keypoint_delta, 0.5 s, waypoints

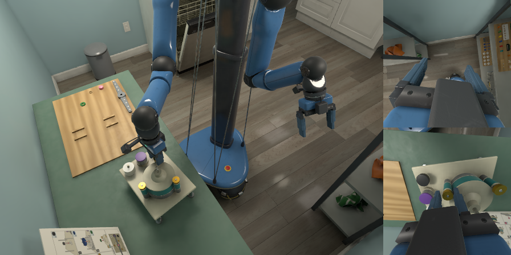R -161 764 482, 0 100 0, 69 0 -73, 32. L 421 693 544, 23 88 -41, -97 15 -21, 94. Base. Camera 930, -3 78 63, 100 4 0

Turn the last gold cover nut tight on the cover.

R500500501523500490477500507 L500500500 B500500500
